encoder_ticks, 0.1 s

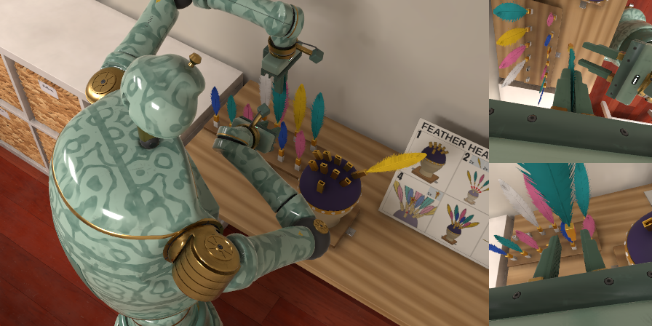R joints 62 -3 -86 107 37 -105 -76, 417 166 277, 74 40 -54, 48 -88 0, 28. L joints 114 41 -96 104 143 -114 38, 449 184 399, 0 0 -100, -88 -47 0, 3. Torso joints 384. Base. Camera -150 -782 1546, 28 55 -79, 89 -46 0
2753,2015,1066,3266,2474,856,1183,28,3347,2518,957,3235,3675,754,2481,3,384,0,0,2048

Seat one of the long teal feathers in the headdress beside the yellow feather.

2756,2014,1063,3255,2469,870,1180,28,3347,2518,957,3235,3675,753,2481,0,384,0,0,2048
